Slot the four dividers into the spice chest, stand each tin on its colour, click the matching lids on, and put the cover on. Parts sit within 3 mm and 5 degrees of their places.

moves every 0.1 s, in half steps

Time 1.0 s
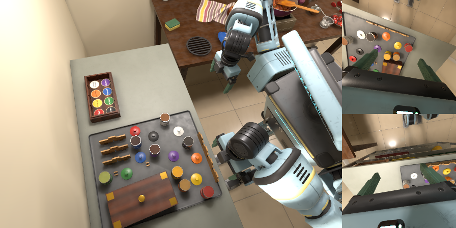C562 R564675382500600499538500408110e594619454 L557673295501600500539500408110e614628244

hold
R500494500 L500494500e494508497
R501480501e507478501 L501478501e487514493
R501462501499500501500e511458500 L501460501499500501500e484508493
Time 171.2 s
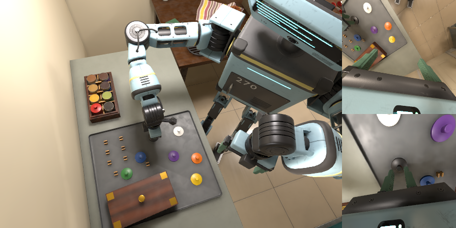C562 R494728339500600500528500404028e477647410 L562652291500600501586500449110e634623284

R500544500
R500532500
R500518500500500500472
R500508500
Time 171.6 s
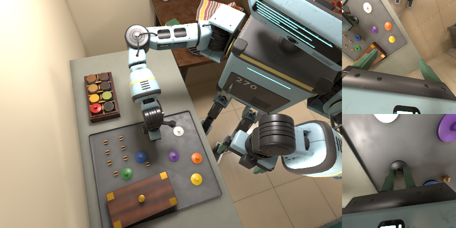C562 R494733339500600500528500404018e477650408 L562652291500600501586500449110e634623284

hold
hold
hold
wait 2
R500478503
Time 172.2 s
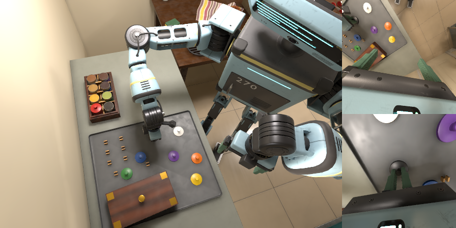C562 R494733339500600500528500404014e477650408 L562652290500600501586500449110e634623284

R497450503e499474510
R493424502e499464516
R486416509e498466526
R469418518500500500500e497474541
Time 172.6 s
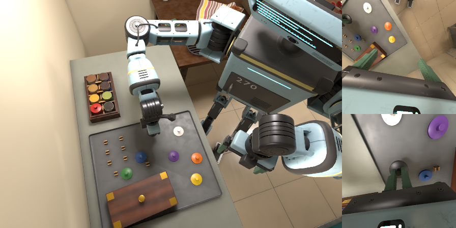C562 R492717340500600500528500404014e477644412 L562652290500600501586500449110e634623284

R450426527e499478548
R433444536
R424464544
R415480549
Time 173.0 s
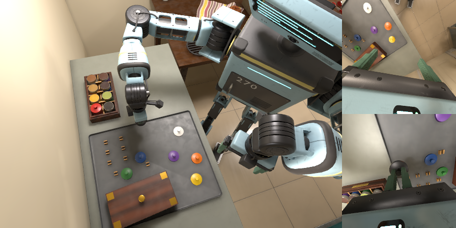C562 R477706349501600500528499404014e476641424 L562652291500600501586500449110e634623284

R412488550
R415496549
R414500551
R415504549
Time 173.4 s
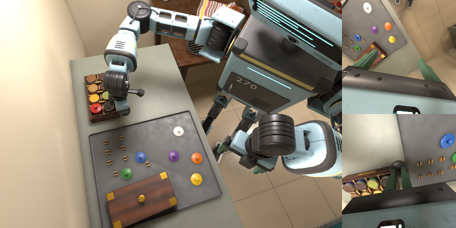C562 R459705360501600500528499404014e477643434 L562652291500600501586500449110e634623284

R414504548499500501500
R419506545e502500516
R429510540
R449516529
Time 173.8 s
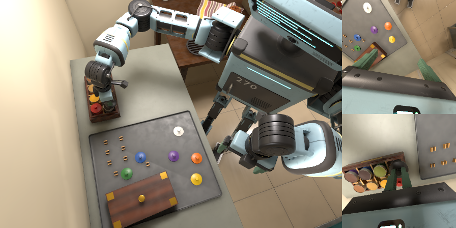C562 R443707369501600499528499404014e478644438 L562652291500600501586500449110e634623284

R467518518
R483512509
R494504503
hold
hold
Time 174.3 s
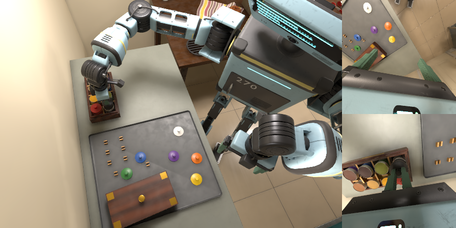C562 R439709371500600499528499404014e478645438 L562652291500600501586500449110e634623284

hold
hold
R501500499
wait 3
R500520500
R499538499
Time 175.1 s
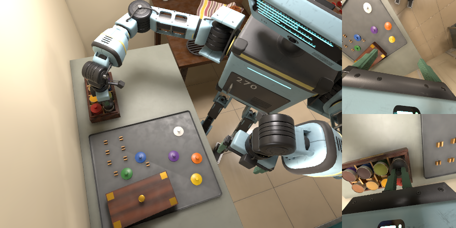C562 R440712371500600499528499404014e478645437 L562652291500600501586500449110e634623284

R499540499
R499530499
R500520500
R500514500
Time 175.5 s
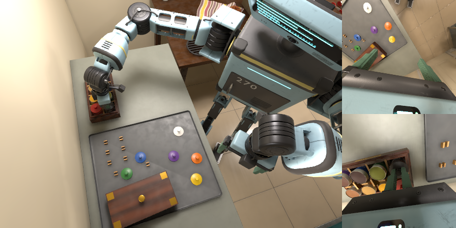C562 R439718370500600499528499404014e478647436 L562652291500600501586500449110e634623284

hold
R501504501
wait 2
R501512501
R501520501
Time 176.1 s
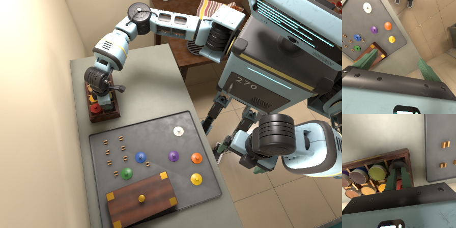C562 R439718370500600499528499404014e477647436 L562652291500600501586500449110e634623284

R501528501
R501534501
R503534503
hold
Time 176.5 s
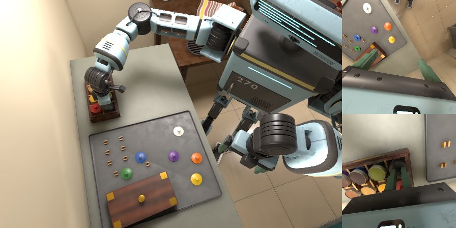C562 R439718370499600498528499404014e477647435 L562652291500600501586500449110e634623284

hold
hold
R503520503
R503508503
R501502501
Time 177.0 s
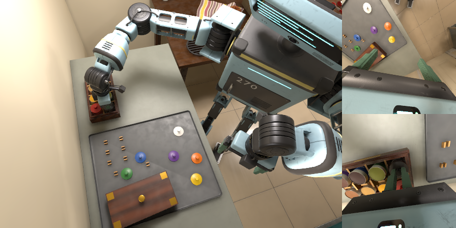C562 R439718370499600499528499404014e477647436 L562652290500600501586500449110e634624284

R501498501
R503498503
R502498504
R499502504
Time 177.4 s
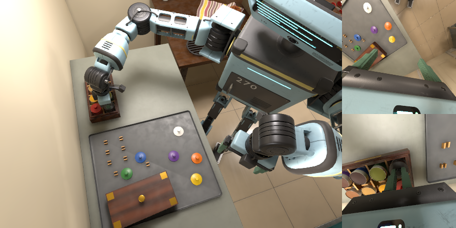C562 R439718371500600499528499404014e478647436 L562652291500600501586500449110e634623284

R500504503500500500510
R500502500500500500507
hold
hold
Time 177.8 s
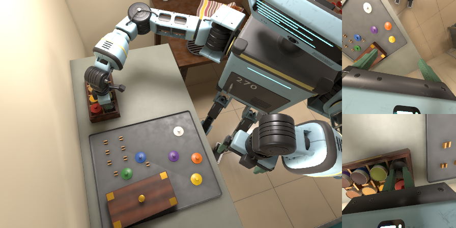C562 R439718371500600499528499404021e478647437 L562652291500600500586500449110e634623284

R500498500
R500476500
R503452494
R522450471e498478487
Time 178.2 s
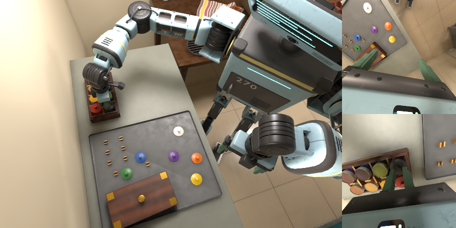C562 R440712370500600499528499404021e478646437 L562652291500600500586500449110e634623284

R542464443501500499507e495478465
R553480423
R558494417
R561498415
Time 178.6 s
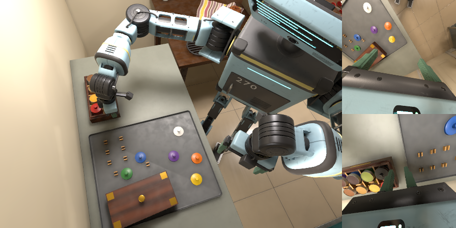C562 R452708354501600500528500404028e477643428 L562652290500600501586500449110e634623284

R564500414
R562500416
R561502415
R561504412e510490419
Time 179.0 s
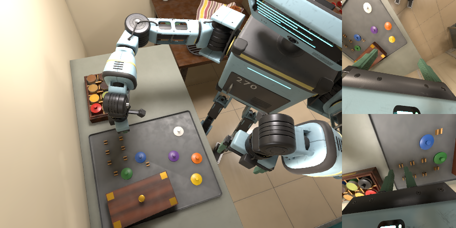C562 R465708335501600500528499404028e477642413 L562652291500600500586500449110e634623284

R561508415501500501500
R558516417
R557532422
R546546436
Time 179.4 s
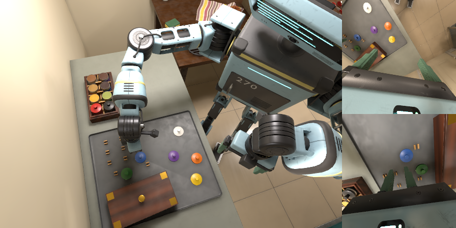C562 R477713317500600501528501404028e481642394 L562652290500600501586500449110e634623284

R534558455
R519556474
R508544488
R503526497
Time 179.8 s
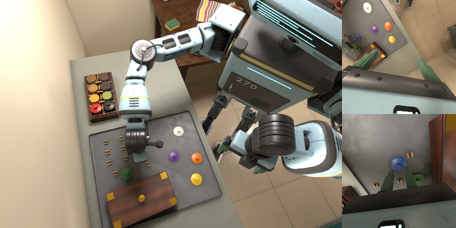C562 R481723312500600501528501404028e483648386 L562652291500600501586500449110e634623284

hold
hold
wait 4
R499500501
hold
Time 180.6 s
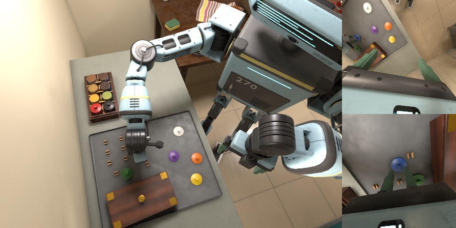C562 R481724313500600500528500404028e483648386 L562652291500600501586500449110e634623284

hold
hold
R499512499
R497528500
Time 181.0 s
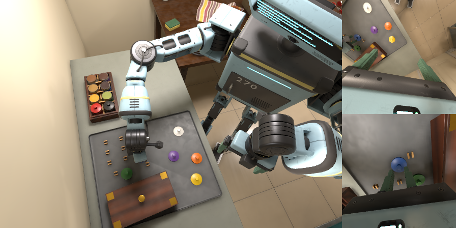C562 R481725312500600500528500404028e483649386 L562652291500600501586500449110e634623284

R499540501
R500542500e504514493
R501532499
R501518499499500499472
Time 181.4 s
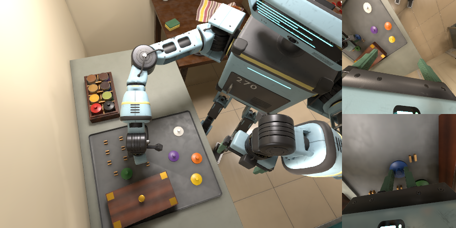C562 R481733312500600500528500404028e484652385 L562652290500600501586500449110e634623284

R500508500
R499504501500500500500
hold
hold
R499476501
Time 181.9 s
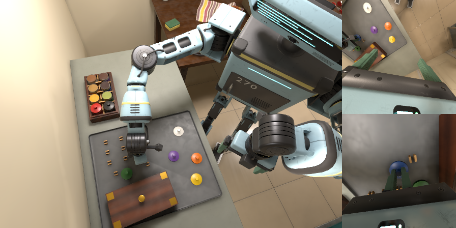C562 R481733312500600500528500404014e484652385 L562652291500600501586500449110e634623284

R497446503
R495420506
R491416516
R480418536
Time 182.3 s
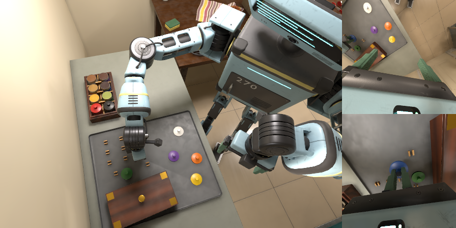C562 R479719314500600500528500404014e482646389 L562652291500600501586500449110e634623284

R468428555
R457446572
R453464582e481480584
R450482588500500500500
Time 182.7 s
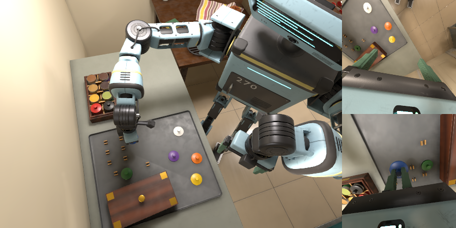C562 R471706329500600500528499404014e478640405 L562652291500600501586500449110e634623284

R449492589
R448500591
R446500589
R448500588
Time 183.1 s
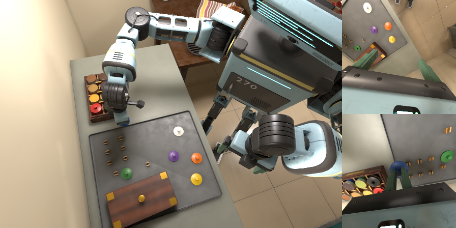C562 R460706348500600499528499404014e476642423 L562652291500600501586500449110e634623284

R449498589
R448500591
R448500591
R449500589
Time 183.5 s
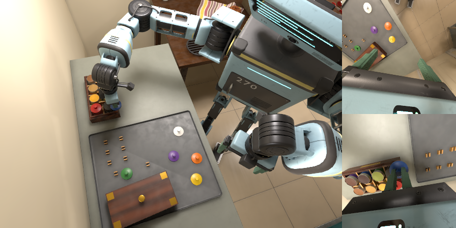C562 R449706368500600499528499404014e478645439 L562652291500600501586500449110e634623284

R449500589
R446502589
R449504589
R453508582
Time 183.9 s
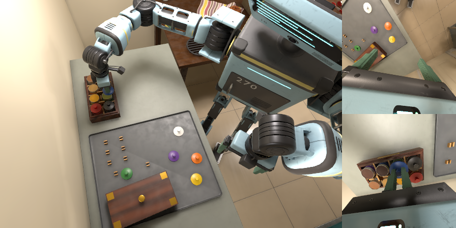C562 R438706388501600499528499404014e482647451 L562652291500600501586500449110e634623284

R458510571
R469514553
R478518535
R489514517
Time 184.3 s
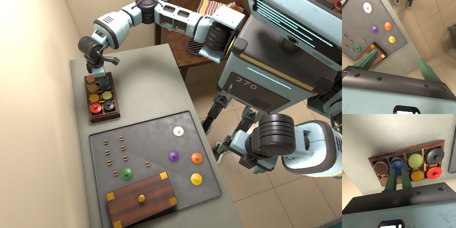C562 R431709400500600499528499404014e484649456 L562652291500600501586500449110e634623284

R497504506
hold
hold
hold
hold
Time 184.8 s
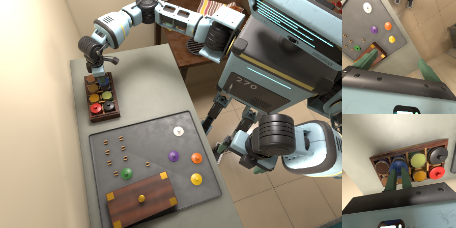C562 R431710401500600500528499404014e484649456 L562652291500600501586500449110e634623284

R500518497
R501536496
R501538499
R501528501
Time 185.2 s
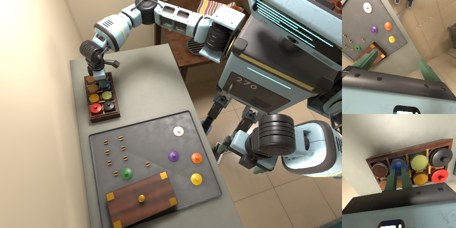C562 R431715400500600500528500404014e484649455 L562652290500600501586500449110e634623284

R501520501
R500514500
R499508499
hold
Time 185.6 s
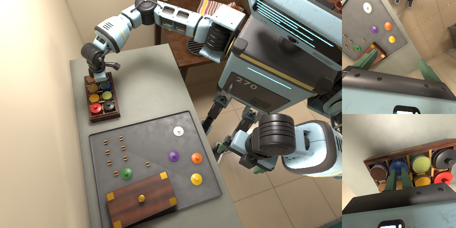C562 R431718400500600500528500404014e483649455 L562652291500600501586500449110e634623284

hold
R500512500
R500520500
R500528500
R501534501
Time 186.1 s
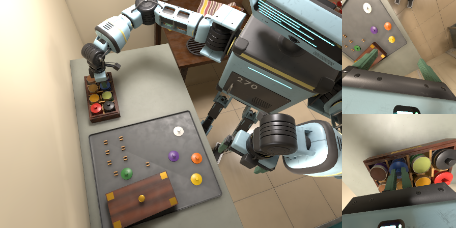C562 R431719400500600499528499404014e483649454 L562652291500600501586500449110e634623284

R500534500499500499500
hold
hold
hold
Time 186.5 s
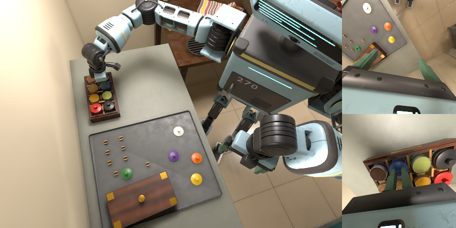C562 R431719400499600499528499404014e483650455 L563652291500600501586500449110e634624284

R500520500
R500508500
R501504499
R501504499500500500510
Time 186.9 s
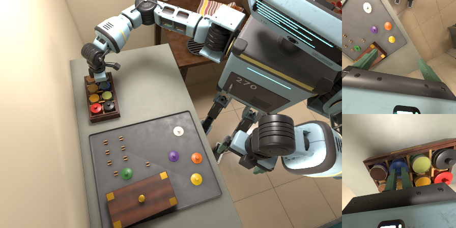C562 R431719400500600499528499404014e484650455 L562652291500600501586500449110e634624284

R501502499500500500507
hold
hold
R500498500
R500476500
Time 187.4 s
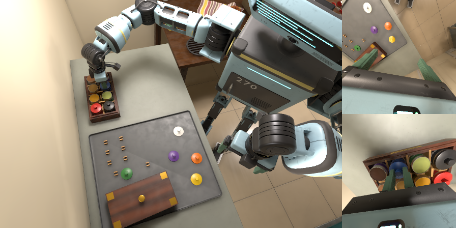C562 R431718400500600499528499404021e483650455 L562652291500600500586500449110e634623284

R504452498
R531450482
R563464465500500500507
R582480453
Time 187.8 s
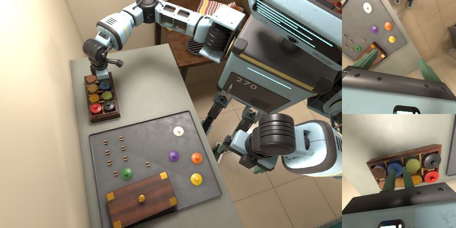C562 R438709396500600499528499404024e485649458 L562652291500600500586500449110e634623284

R589492449
R592498449
R593498447
R593500447
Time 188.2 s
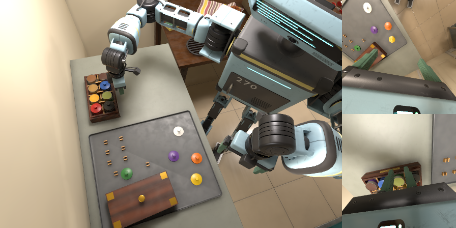C562 R455708386499600499528499404028e485649457 L562652291500600501586500449110e634623284

R593502447
R593502447
R593502447
R593500447e480488448
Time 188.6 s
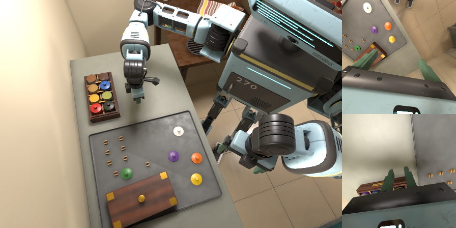C562 R477708373500600499528499404028e482648451 L562652291500600501586500449110e634623284

R593500447
R593498447
R593502447
R592504449
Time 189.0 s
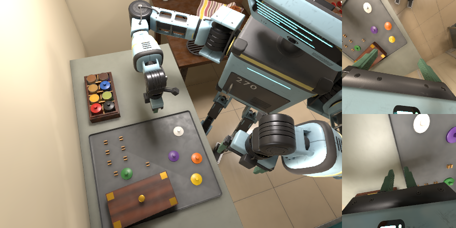C562 R498708362500600499528500404028e478646436 L562652291500600500586500449110e634623284

R593506447
R590514448e495492403
R586528452501500499500e502498398
R574544459e507510408
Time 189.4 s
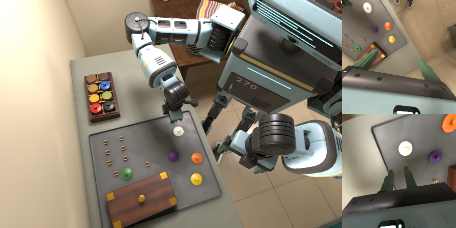C562 R517711351500600500528500404028e476645415 L562652291500600500586500449110e634623284

R556554470
R532554483
R512544493
R504526498
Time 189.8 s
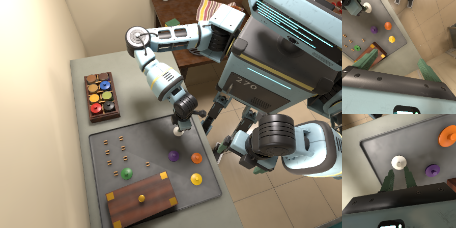C562 R525722346500600500527500404028e478649404 L562652290500600501586500449110e634623284

hold
hold
hold
R501514501
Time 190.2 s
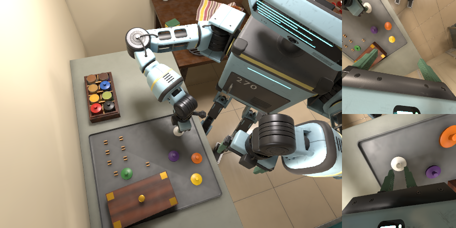C562 R525723346500600500527500404028e478650404 L562652291500600501586500449110e634623284

R501532501
R501544501
R500544500
R500532500
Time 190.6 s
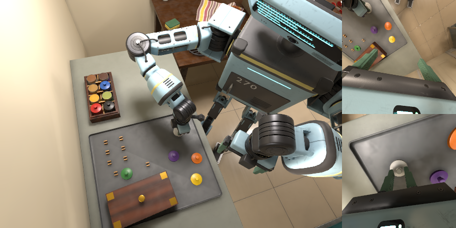C562 R525732346500600500528500404028e478654403 L562652290500600501586500449110e634623284

R500518500499498499472
R500508500
R499504501500500500500
hold
R500502500
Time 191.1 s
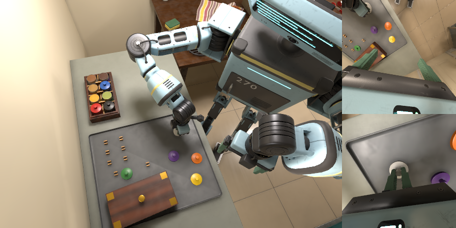C562 R525733346500600500528500404014e478655403 L562652291500600501586500449110e634623284

hold
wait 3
R500474500
R499446501e496468507
R492422503e495456517
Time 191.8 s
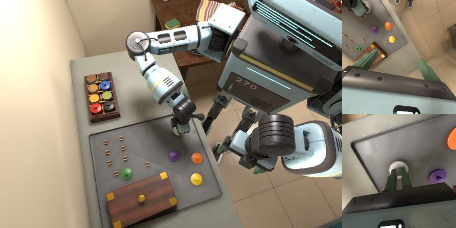C562 R525728346500600500528500404014e478652404 L562652290500600501586500449110e634623284

R482412510e494456533
R461414521
R439426533
R421448544
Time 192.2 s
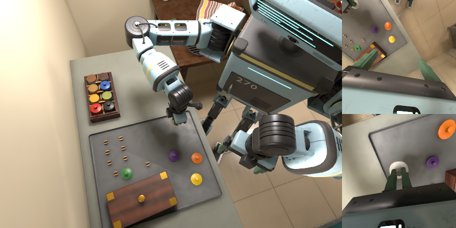C562 R517710351501600500528499404014e476644415 L562652290500600501586500449110e634623284

R412466550
R407486553
R404494553
R404500553
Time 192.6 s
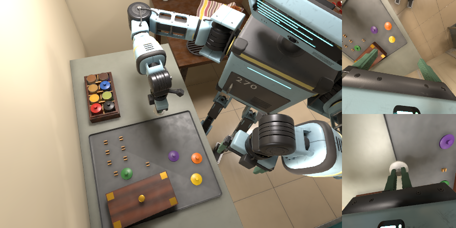C562 R498705362501600499528499404014e478646437 L562652291500600501586500449110e634623284

R405500551500500503500
R404500553
R404500553
R405502551
